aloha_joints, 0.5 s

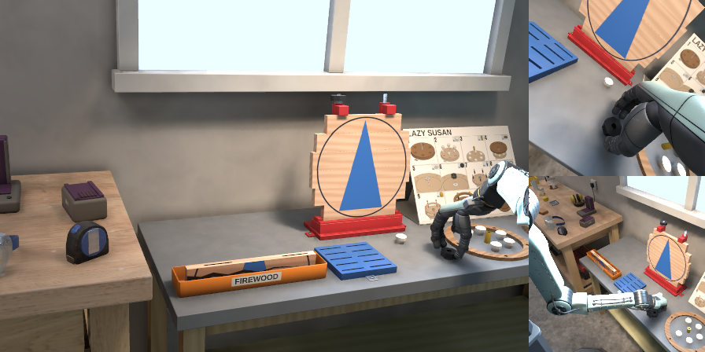R joints 50 -3 90 24 -57 -42, 432 -285 31, 0 0 -100, 96 -27 0, 50, tips 20 23 148, 30 92 150, 8 92 149, -13 49 78. Torso joints 733. Base. Camera -282 992 638, 72 -62 -31, -64 -77 6
[0.868, -0.055, 1.563, 0.413, -0.990, -0.732, 0.43, 0.020, 0.023, 0.148, 0.030, 0.092, 0.150, 0.008, 0.092, 0.149, -0.013, 0.049, 0.078, 0.733, 0.000, 0.000, 0.000]

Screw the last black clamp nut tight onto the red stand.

[0.868, -0.051, 1.536, 0.421, -0.968, -0.744, 0.40, 0.019, 0.025, 0.148, 0.030, 0.088, 0.150, 0.008, 0.088, 0.150, -0.013, 0.048, 0.080, 0.733, 0.000, 0.000, 0.000]
